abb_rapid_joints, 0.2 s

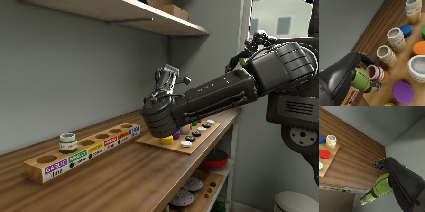R joints 87 78 -60 113 -101 85 -147, 453 -369 255, 0 -1 -100, 100 0 0, 96, tips 15 -12 123, 21 106 124, 4 106 125, -13 107 122, -28 104 102. L joints 56 41 -53 107 45 -80 38, 534 159 83, 0 0 -100, -97 24 0, 56, tips 15 -11 125, 23 -82 126, 7 -81 126, -10 -40 66, -22 -39 59. Torso joints 421. Base. Camera -132 811 333, 69 -69 -21, -70 -71 2
T_ROB_R: MoveAbsJ [87.1,77.8,-60.1,112.8,-101.1,84.6,-146.9], vmax, fine, tool0;
T_ROB_R: g_MoveTo 96.0;
T_ROB_R: Set_thumb [15.0,-12.0,123.1];
T_ROB_R: Set_index [21.1,105.6,124.2];
T_ROB_R: Set_middle [4.0,106.3,125.3];
T_ROB_R: Set_ring [-12.5,106.7,121.6];
T_ROB_R: Set_little [-28.1,104.4,102.2];
T_ROB_L: MoveAbsJ [56.2,40.6,-52.6,106.7,45.3,-80.3,38.4], vmax, fine, tool0;
T_ROB_L: g_MoveTo 56.1;
T_ROB_L: Set_thumb [15.4,-10.7,124.6];
T_ROB_L: Set_index [23.4,-82.3,125.6];
T_ROB_L: Set_middle [6.5,-81.2,125.7];
T_ROB_L: Set_ring [-9.9,-40.2,65.8];
T_ROB_L: Set_little [-21.6,-38.7,59.4];
Set_torso [421.1];
Set_base [0.0,0.0,0.0];

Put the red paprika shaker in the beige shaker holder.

T_ROB_L: MoveAbsJ [55.6,40.7,-52.8,106.7,44.8,-79.7,38.4], vmax, fine, tool0;
T_ROB_L: g_MoveTo 48.1;
T_ROB_L: Set_thumb [15.4,-14.7,124.6];
T_ROB_L: Set_index [23.4,-77.3,125.6];
T_ROB_L: Set_middle [6.5,-75.2,125.7];
T_ROB_L: Set_ring [-9.9,-40.2,66.0];
T_ROB_L: Set_little [-21.4,-38.7,59.4];
